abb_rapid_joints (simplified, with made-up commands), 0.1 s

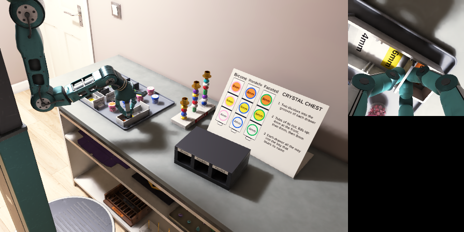R joints 30 -9 120 20 -72 152, 376 -120 896, 8 -1 -100, -100 2 -8, 2, tips 0 -10 153, 7 4 152, -8 4 151. Torso joints 765. Base. Camera -388 -1073 1728, 62 54 -57, 68 -74 3
MoveAbsJ [29.5,-8.7,120.4,20.4,-72.2,152.0], v10, fine, tool0;
g_MoveTo 1.5;
Set_thumb [0.0,-9.9,153.3];
Set_index [7.4,4.3,152.5];
Set_middle [-7.6,4.4,151.1];
Set_torso [764.9];
Set_base [0.0,0.0,0.0];

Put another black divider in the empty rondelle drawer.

MoveAbsJ [29.5,-8.7,120.4,20.4,-72.1,152.0], v10, fine, tool0;
g_MoveTo 0.0;
Set_thumb [0.0,-7.4,151.8];
Set_index [5.9,2.3,150.9];
Set_middle [-6.6,2.4,149.6];
